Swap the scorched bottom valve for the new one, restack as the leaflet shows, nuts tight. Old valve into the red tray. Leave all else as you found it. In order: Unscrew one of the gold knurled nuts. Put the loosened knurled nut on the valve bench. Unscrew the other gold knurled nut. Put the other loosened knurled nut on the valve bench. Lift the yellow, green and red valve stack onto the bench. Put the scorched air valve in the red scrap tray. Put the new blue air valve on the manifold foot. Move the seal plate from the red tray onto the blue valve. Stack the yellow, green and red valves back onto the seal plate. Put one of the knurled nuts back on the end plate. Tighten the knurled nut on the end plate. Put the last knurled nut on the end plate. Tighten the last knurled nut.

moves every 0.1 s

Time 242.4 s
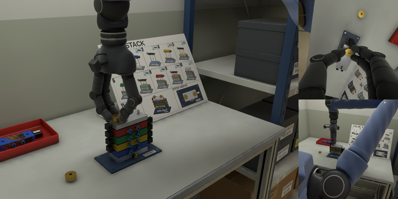C521 R479571413500600500418500557014t500481676i515517677m485518678e583472447

R500498499500514501500
R500498499500504501500i500491497
Rt500511496i500495499m500490497
Rt500512495i500494498m500489496
Rt500508497i500495499m500493498
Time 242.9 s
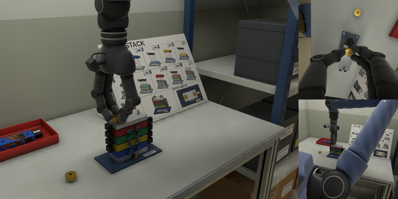C521 R479571413500600500423500563015t500481676i515517677m485518678e584469445

Rt500502499i500499499m500498499
R500499499500499500500t500499500i500501500m500501500
R500498499500496500500t500498500i500502500m500502500
R500497499500491500500t500497500i500503500m500503500
R500497499501480500500t500497500i500504500m500504500e501495496
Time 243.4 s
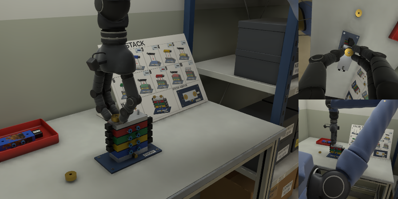C521 R479570413500600500419500558020t500477676i515520677m485520678e584469445

R500497499501469500500t500497500
R501498499501460500500i500502500e503493494
R501499500500453500500i500501500m500502500
R500498500500450500500i500502500e503492493
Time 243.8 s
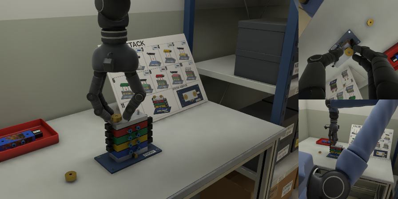C521 R479570413500600500400500506026t500475676i515523677m485524678e585466442

R500498500501451500500t500499500
R499498499501451500500e501492492
R499499499501450500500i500501501
R499499500500450500500e501492492
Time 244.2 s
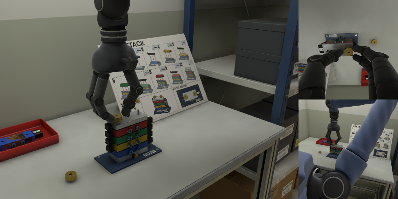C521 R479570414500600500422500437028t500474676i515524678m485525678e586462438

R500499500500450500500
R499498499501451500500e501491490
R499499499501451500500
R499499498501450500500e500491489
